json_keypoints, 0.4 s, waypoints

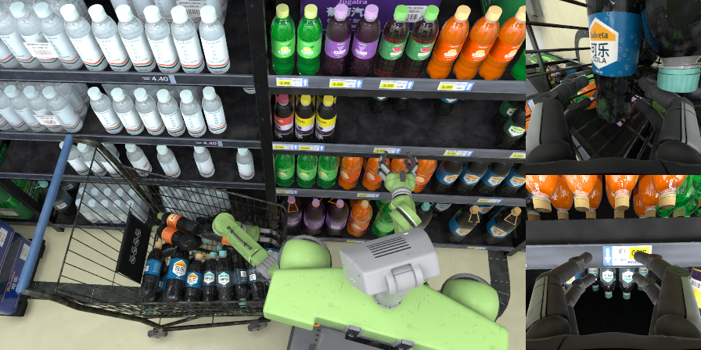R 586 -11 1067, 95 18 -25, -19 98 -1, 59, tips 19 -37 146, 18 38 147, -18 38 147, -18 -37 146. L 339 395 617, 15 -62 -77, -17 75 -64, 69, tips 19 42 147, 18 -43 147, -18 -43 147, -18 44 146. Base. Camera -257 151 2432, 44 17 -88, 27 -96 -5
{"right": {"points": [472.3, -32.8, 1096.8, 594.0, -49.4, 1066.9, 578.8, 28.0, 1066.5], "thumb": [18.8, -37.3, 146.4], "index": [18.4, 37.5, 146.5], "middle": [-18.4, 37.6, 147.0], "ring": [-18.4, -37.2, 146.3]}, "left": {"points": [320.8, 469.5, 709.1, 331.8, 427.9, 588.6, 346.6, 361.2, 645.9], "thumb": [18.6, 42.5, 146.6], "index": [18.4, -42.7, 146.6], "middle": [-18.4, -42.9, 146.7], "ring": [-18.4, 44.2, 146.3]}, "base": [0.0, 0.0, 0.000]}

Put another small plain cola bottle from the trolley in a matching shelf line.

{"right": {"points": [471.8, -32.8, 1096.9, 593.4, -49.2, 1067.2, 578.3, 27.9, 1066.7], "thumb": [18.8, -37.1, 147.1], "index": [18.4, 38.0, 146.3], "middle": [-18.4, 38.0, 146.2], "ring": [-18.4, -37.7, 145.8]}, "left": {"points": [321.0, 463.6, 699.9, 331.5, 421.1, 579.4, 347.1, 354.3, 638.2], "thumb": [18.6, 43.0, 146.7], "index": [18.4, -43.3, 146.6], "middle": [-18.4, -43.9, 146.9], "ring": [-18.4, 47.5, 146.0]}, "base": [0.0, 0.1, 0.000]}
